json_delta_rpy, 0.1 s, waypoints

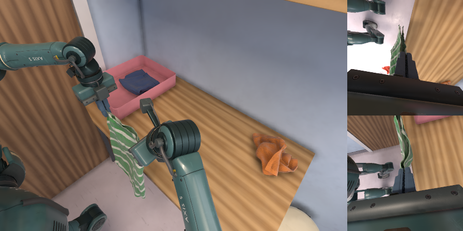R 407 -82 1052, 3 64 -77, 100 0 4, 2. L 413 117 1034, 3 -10 -99, 100 0 3, 3. Base. Camera 252 -340 1475, 50 47 -72, 70 -72 2

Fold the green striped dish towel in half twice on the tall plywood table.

{"right": {"position": {"x": 16.5, "y": -0.2, "z": -1.0}, "rotation": {"roll": 0.0, "pitch": 0.0, "yaw": -0.1}}, "left": {"position": {"x": 16.8, "y": 0.8, "z": -1.0}, "rotation": {"roll": 0.1, "pitch": -0.7, "yaw": -0.1}, "grip": 0.00}, "base": {"forward": 0.1, "left": 0.0, "turn_left": 0.0}}
